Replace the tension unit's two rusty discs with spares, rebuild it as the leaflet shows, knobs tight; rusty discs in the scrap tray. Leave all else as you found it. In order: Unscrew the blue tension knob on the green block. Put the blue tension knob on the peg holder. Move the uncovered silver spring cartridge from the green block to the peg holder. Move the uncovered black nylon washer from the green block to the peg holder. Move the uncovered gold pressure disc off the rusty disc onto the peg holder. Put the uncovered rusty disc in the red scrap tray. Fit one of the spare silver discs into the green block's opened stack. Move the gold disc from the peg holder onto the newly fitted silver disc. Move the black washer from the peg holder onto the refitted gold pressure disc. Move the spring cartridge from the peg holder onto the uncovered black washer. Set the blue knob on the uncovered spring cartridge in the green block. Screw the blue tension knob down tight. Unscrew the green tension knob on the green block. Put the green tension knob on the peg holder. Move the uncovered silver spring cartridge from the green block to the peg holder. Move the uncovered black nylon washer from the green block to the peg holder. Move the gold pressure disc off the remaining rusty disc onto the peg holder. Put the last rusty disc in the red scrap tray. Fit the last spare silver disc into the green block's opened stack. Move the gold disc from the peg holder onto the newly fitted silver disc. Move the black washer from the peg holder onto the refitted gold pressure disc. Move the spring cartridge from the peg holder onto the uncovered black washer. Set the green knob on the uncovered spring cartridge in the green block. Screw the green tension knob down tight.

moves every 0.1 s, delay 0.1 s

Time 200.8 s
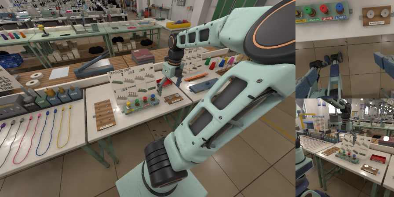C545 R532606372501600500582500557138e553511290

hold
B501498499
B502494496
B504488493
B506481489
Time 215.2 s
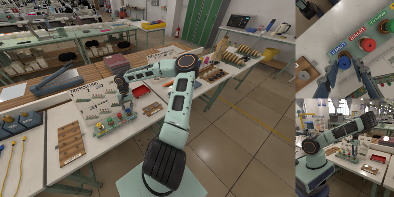C545 R462654374500600500400500502039e540553349

R500500499500559500500
R500500500500558500500e487481494
R500500501500558500500
R500499500499559500500
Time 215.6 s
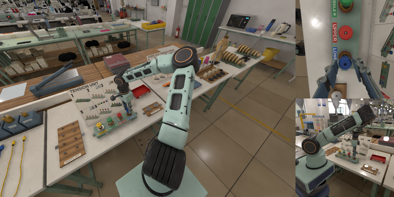C545 R462655374500600500431500572039e537547347

R500499500499559500500
R500500500500559500500
R500500500500559500500e483481491
R500500500500558500500
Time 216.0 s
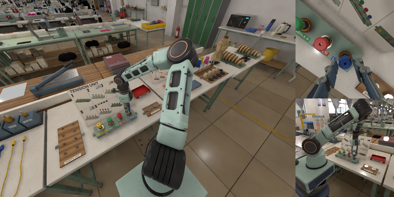C545 R462655374500600500524500597039e529537343

R500499501500559500500
R500500500500559500500
R500500500500558500500e488490493
R500500500500559500500e495496497
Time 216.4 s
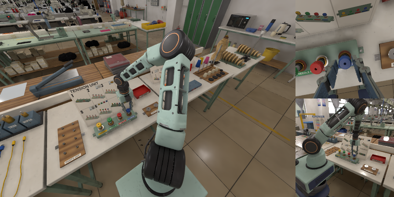C545 R462655374500600500591500541039e522531339

R500500500500558500500e498498499
R500500500499558500500e499499499
R500500500499558500500e501500500
R500500500500559500500e503501501
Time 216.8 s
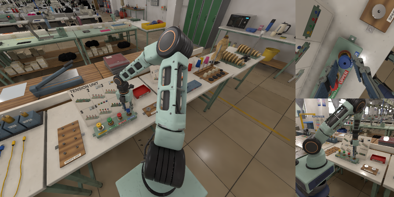C545 R462654374500600500589500455039e522531339

R500500500500558500500e501500500
R500500500500558500500e497497497
R500500500500558500500
R500500500500554500487
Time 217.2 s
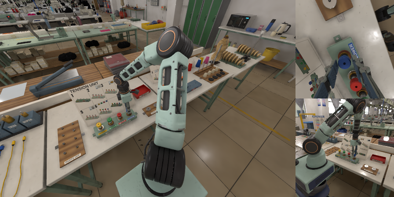C545 R462654374500600500520500402039e520529338

R500499500500534500500
hold
R500500499500501500500
hold
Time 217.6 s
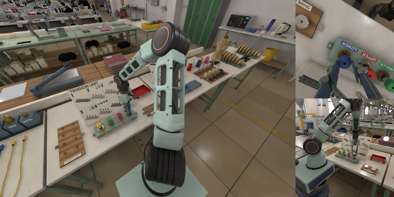C545 R462654374500600500479500402031e517527336

hold
R500500499500475500500
R500500499500450500500
R500500499500442500500
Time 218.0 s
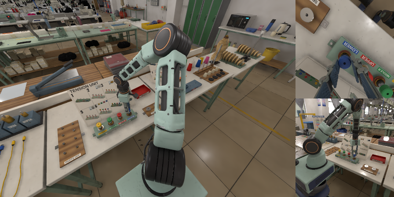C545 R462654374500600500515500401031e521530338

R500500499500440500500
R500500499500441500500
R500500500500441501500
R500500500499442501500
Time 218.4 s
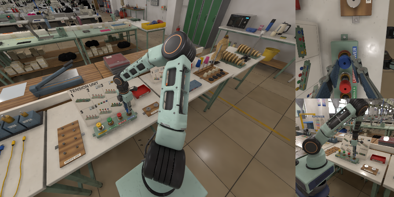C545 R462654374500600501588500452031e529536342

R500500500499442500500
R500500500500441500500
R500500500500442500500
R499500500500441500500
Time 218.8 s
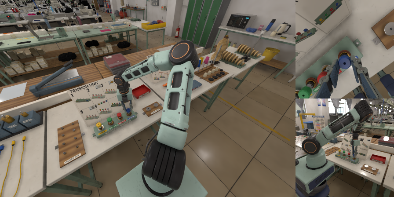C545 R462654374500600500596500527031e534542345

R499500500500441500500
R499500499500442501500
R499500499500441501500
R499500499500442500500
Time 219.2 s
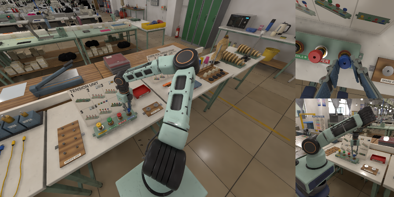C545 R462654374500600500529500596031e540551348

R499500499500440500500
R499500499500442500500
R499500499500442500500
R499500498499442500500e502503501
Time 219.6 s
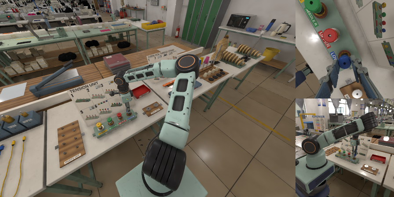C545 R462654375500600501443500582031e543558350

R499500498499441500500
R499500498500440500500e500502501
R499500498500441500500e499497499
R499500498499442500500
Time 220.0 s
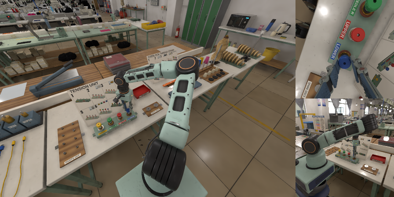C545 R462654375500600501400500506031e543558350

R499500498499446500500e499496499
R500500498500466500500
R500500498500492500510
R500500498499523500508
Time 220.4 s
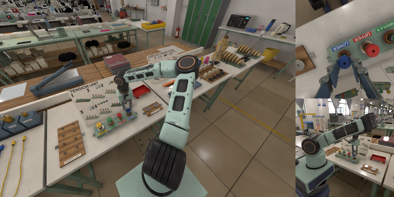C545 R462654374500600500410500457032e542557350

R500500499499547500500
R500500500500557500500
R500500500500559500500
R500500499500558500500
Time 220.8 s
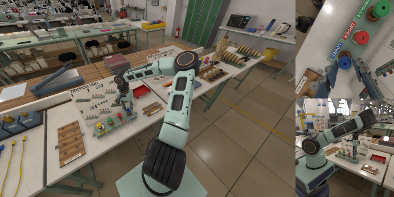C545 R462654374500600500406500535039e539551348

R500500500500559500500
R500500501500559500500e487480493
R500499500500558500500
R500499500500558500500
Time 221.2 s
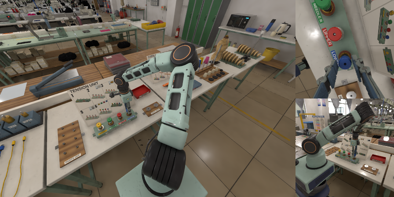C545 R462654374500600500458500591039e536545346

R500500500499559500500
R500500500499558500500
R500500500500558500500e483482490
R500500500500558500500
